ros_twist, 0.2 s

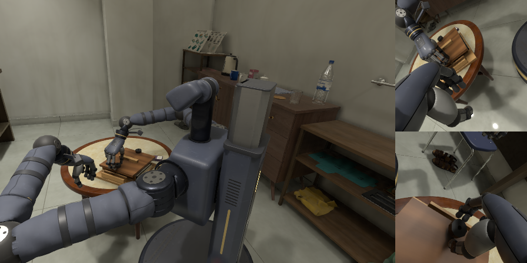R 527 -63 554, -1 0 -100, -8 100 0, 42, tips 15 18 124, 24 75 125, 7 75 125, -10 40 66, -21 39 59. L 432 183 647, 0 0 -100, -10 99 0, 36, tips 15 -21 124, 21 -72 126, 4 -72 126, -12 -73 122, -28 -75 109. Base. Camera -225 621 1199, 38 -83 -41, -89 -45 9

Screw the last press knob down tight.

right_twist: {linear: {x: -0.002, y: 0.003, z: 0.000}, angular: {x: 0.05, y: -0.02, z: 1.99}}
right_gripper: {position: 0.042}
right_thumb: {thumb_x: 0.000, thumb_y: 0.000, thumb_z: 0.000}
right_index: {index_x: 0.000, index_y: 0.000, index_z: 0.000}
right_middle: {middle_x: 0.000, middle_y: 0.000, middle_z: 0.000}
right_ring: {ring_x: 0.000, ring_y: 0.000, ring_z: 0.000}
right_little: {little_x: 0.000, little_y: 0.000, little_z: 0.000}
left_twist: {linear: {x: 0.000, y: 0.000, z: 0.000}, angular: {x: 0.00, y: 0.00, z: 0.00}}
left_gripper: {position: 0.036}
left_thumb: {thumb_x: 0.000, thumb_y: 0.000, thumb_z: 0.000}
left_index: {index_x: 0.000, index_y: 0.000, index_z: 0.000}
left_middle: {middle_x: 0.000, middle_y: 0.000, middle_z: 0.000}
left_ring: {ring_x: 0.000, ring_y: 0.000, ring_z: 0.000}
left_little: {little_x: 0.000, little_y: 0.000, little_z: 0.000}
cmd_vel: {linear: {x: 0.000, y: 0.000}, angular: {z: 0.00}}
